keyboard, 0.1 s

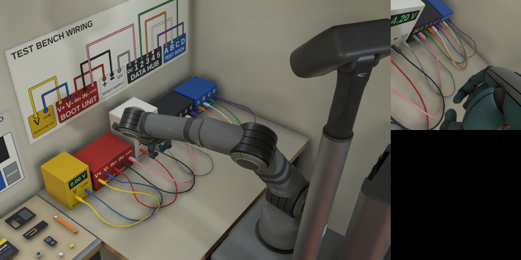R -91 831 971, -4 100 4, 64 -1 76, 5, tips 15 27 91, 15 52 92, 5 37 62. Base. Camera 995, 1 61 80, 100 -2 0

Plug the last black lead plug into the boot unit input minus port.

esc
